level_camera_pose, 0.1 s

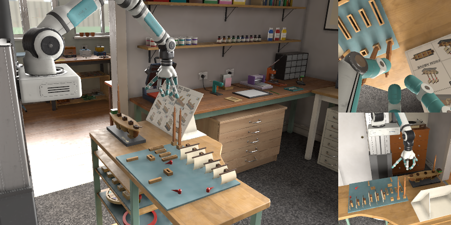R -9 406 1544, 0 100 1, 71 -1 71, 27, tips 0 -21 146, 112 -37 130, 13 17 146, -13 17 147, -112 -36 130. Base. Camera 703, 0 31 95, 100 -2 0
R498601636500600501571499571027t500500500i500500500m500500500r500500500l500500500 B500500500

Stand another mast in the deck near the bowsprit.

R510603628500600500571500571027i499500500m501500500l501500500
